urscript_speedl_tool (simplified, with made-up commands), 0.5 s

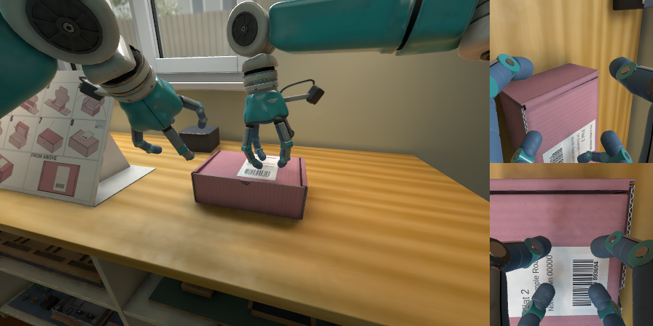R 53 139 336, 18 98 -5, -85 13 -51, 46, tips 0 -30 123, 29 0 123, 0 30 123, -29 0 123. L -125 94 337, 11 71 69, -52 -55 65, 80, tips 0 47 124, 47 0 123, 0 -46 123, -46 0 123. Base. Head 0 24. Camera 240, 0 41 91, 100 0 0

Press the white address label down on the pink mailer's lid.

right: speedl(in_tool([0.144, -0.093, -0.030, -0.07, -0.35, 0.31]), a=5)
right: rq_move(94)
right: set_thumb([0.000, -0.026, 0.000])
right: set_index([0.024, 0.000, 0.000])
right: set_middle([0.000, 0.026, 0.001])
right: set_ring([-0.027, 0.000, 0.000])
left: speedl(in_tool([0.000, 0.000, 0.000, 0.00, 0.00, 0.00]), a=5)
left: rq_move(94)
left: set_thumb([0.000, 0.000, 0.000])
left: set_index([0.000, 0.000, 0.000])
left: set_middle([0.000, 0.000, 0.000])
left: set_ring([0.000, 0.000, 0.000])
set_base([0.000, 0.000, 0.000])
set_head([0.00, 0.00])
